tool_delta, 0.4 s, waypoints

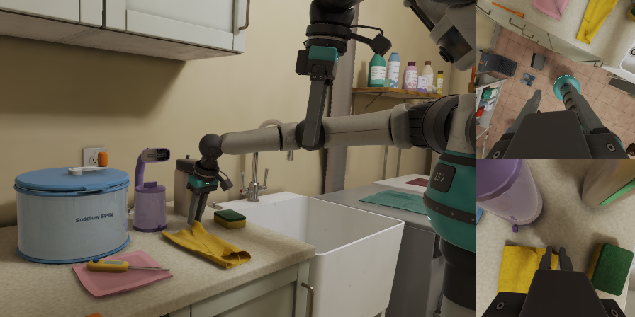R -112 320 1020, -20 96 21, 70 -1 71, 15. L 122 40 598, -9 100 2, 31 1 95, 59. Camera 352, 1 13 99, 100 -4 0

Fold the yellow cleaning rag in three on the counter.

R502478495500505500495 L500500500
